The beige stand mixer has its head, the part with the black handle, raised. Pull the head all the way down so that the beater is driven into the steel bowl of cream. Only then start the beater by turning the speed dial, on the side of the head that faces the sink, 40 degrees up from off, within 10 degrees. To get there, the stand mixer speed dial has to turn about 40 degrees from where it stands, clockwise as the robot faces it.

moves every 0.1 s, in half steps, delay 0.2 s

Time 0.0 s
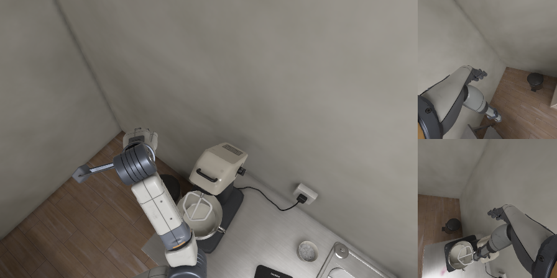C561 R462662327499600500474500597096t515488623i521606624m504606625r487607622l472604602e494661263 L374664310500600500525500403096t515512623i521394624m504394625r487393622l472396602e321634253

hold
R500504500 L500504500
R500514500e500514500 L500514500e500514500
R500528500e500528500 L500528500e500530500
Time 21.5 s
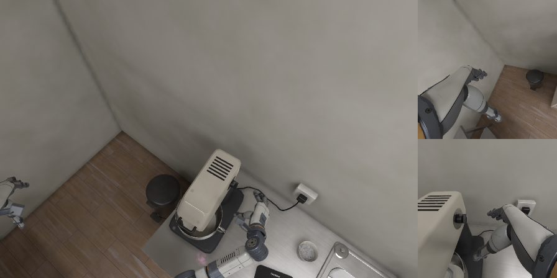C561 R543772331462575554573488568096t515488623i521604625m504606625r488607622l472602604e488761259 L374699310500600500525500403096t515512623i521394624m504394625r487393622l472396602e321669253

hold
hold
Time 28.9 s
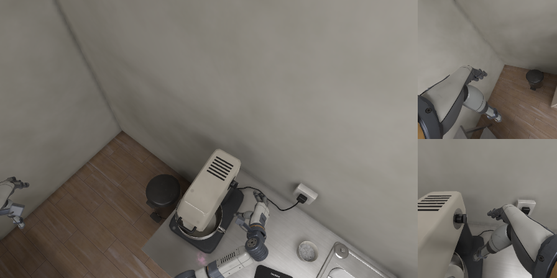C561 R543772331462575554573488568096t515488623i521604625m504606625r488607622l472602604e488761259 L374699310500600500525500403096t515512623i521394624m504394625r487393622l472396602e321669253

hold
hold
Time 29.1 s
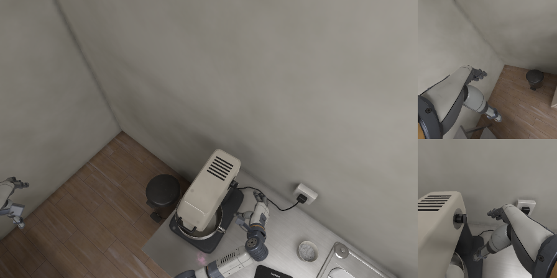C561 R543772331462575554573488568096t515488623i521604625m504606625r488607622l472602604e488761259 L374699310500600500525500403096t515512623i521394624m504394625r487393622l472396602e321669253

hold
hold
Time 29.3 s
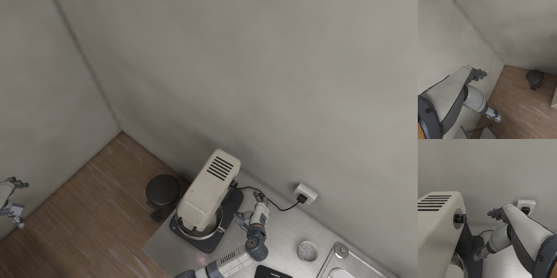C561 R543772331462575554573488568096t515488623i521604625m504606625r488607622l472602604e488761259 L374699310500600500525500403096t515512623i521394624m504394625r487393622l472396602e321669253

hold
hold
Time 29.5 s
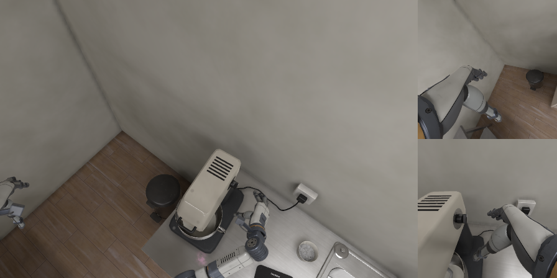C561 R543772331462575554573488568096t515488623i521604625m504606625r488607622l472602604e488761259 L374699310500600500525500403096t515512623i521394624m504394625r487393622l472396602e321669253

hold
hold
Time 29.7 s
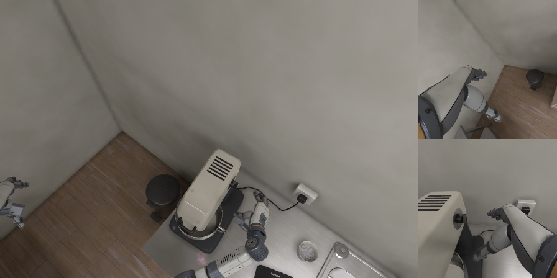C561 R543772331462575554573488568096t515488623i521604625m504606625r488607622l472602604e488761259 L374699310500600500525500403096t515512623i521394624m504394625r487393622l472396602e321669253

hold
hold
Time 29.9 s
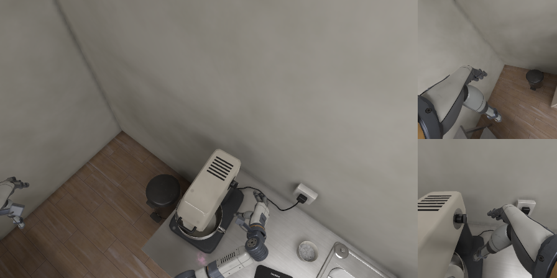C561 R543772331462575554573488568096t515488623i521604625m504606625r488607622l472602604e488761259 L374699310500600500525500403096t515512623i521394624m504394625r487393622l472396602e321669253

hold
hold
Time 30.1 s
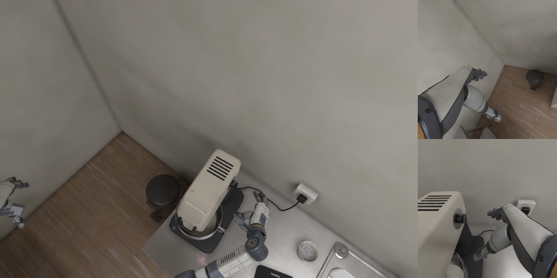C561 R543772331462575554573488568096t515488623i521604625m504606625r488607622l472602604e488761259 L374699310500600500525500403096t515512623i521394624m504394625r487393622l472396602e321669253

hold
hold
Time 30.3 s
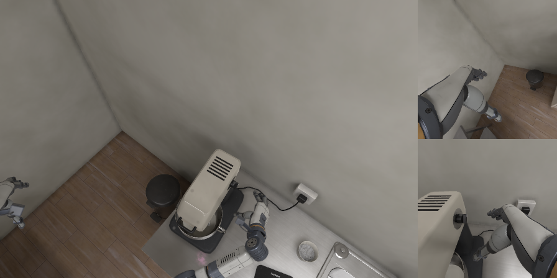C561 R543772331462575554573488568096t515488623i521604625m504606625r488607622l472602604e488761259 L374699310500600500525500403096t515512623i521394624m504394625r487393622l472396602e321669253

hold
hold
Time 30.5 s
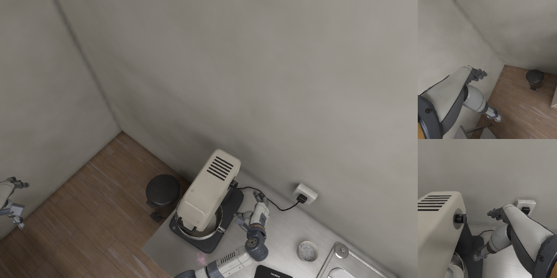C561 R543772331462575554573488568096t515488623i521604625m504606625r488607622l472602604e488761259 L374699310500600500525500403096t515512623i521394624m504394625r487393622l472396602e321669253

hold
hold
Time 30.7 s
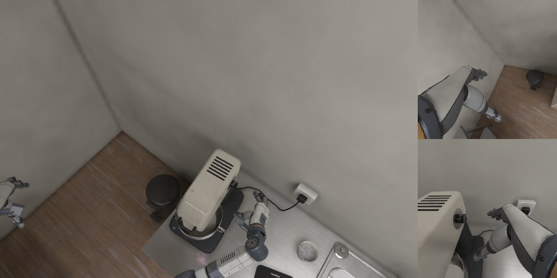C561 R543772331462575554573488568096t515488623i521604625m504606625r488607622l472602604e488761259 L374699310500600500525500403096t515512623i521394624m504394625r487393622l472396602e321669253

hold
hold
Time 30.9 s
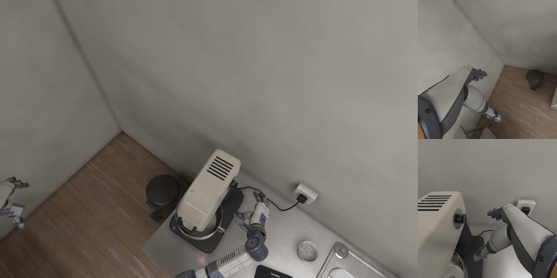C561 R543772331462575554573488568096t515488623i521604625m504606625r488607622l472602604e488761259 L374699310500600500525500403096t515512623i521394624m504394625r487393622l472396602e321669253

hold
hold
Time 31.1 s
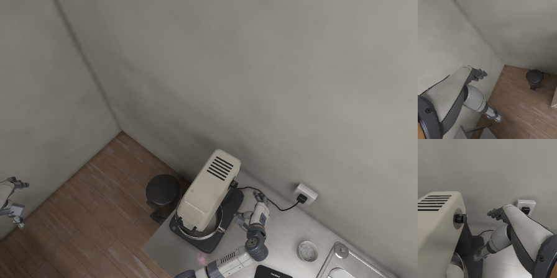C561 R543772331462575554573488568096t515488623i521604625m504606625r488607622l472602604e488761259 L374699310500600500525500403096t515512623i521394624m504394625r487393622l472396602e321669253

hold
hold
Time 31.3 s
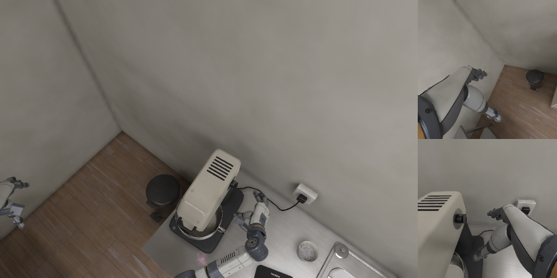C561 R543772331462575554573488568096t515488623i521604625m504606625r488607622l472602604e488761259 L374699310500600500525500403096t515512623i521394624m504394625r487393622l472396602e321669253

done
